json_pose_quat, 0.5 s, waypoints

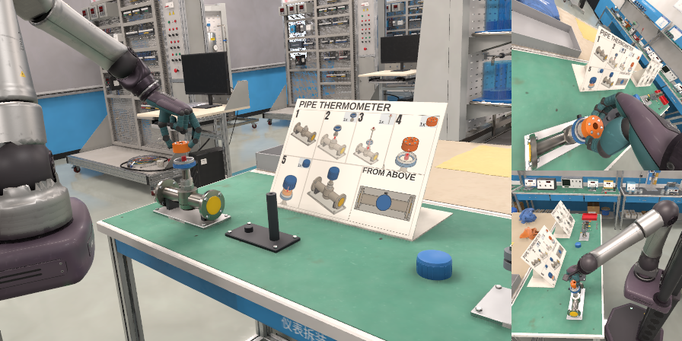R 390 299 996, 0 0 -100, 93 -36 0, 37, tips 15 20 124, 24 72 125, 6 73 125, -10 42 56, -22 41 51. Base. Camera 190 -858 1214, 31 92 -26, 94 -34 -8
{"arm": {"position": [0.390, 0.299, 0.996], "rotation": [0.002, 0.825, 0.565, -0.002], "gripper": 0.037, "thumb": [0.015, 0.020, 0.124], "index": [0.024, 0.072, 0.125], "middle": [0.006, 0.073, 0.125], "ring": [-0.010, 0.042, 0.056], "little": [-0.022, 0.041, 0.051]}, "base": [0.000, 0.000, 0.000]}

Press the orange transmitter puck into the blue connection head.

{"arm": {"position": [0.393, 0.300, 0.990], "gripper": 0.022, "thumb": [0.016, 0.040, 0.120], "index": [0.023, 0.062, 0.123], "middle": [0.006, 0.063, 0.123], "ring": [-0.011, 0.042, 0.056]}, "base": [0.000, 0.000, 0.001]}
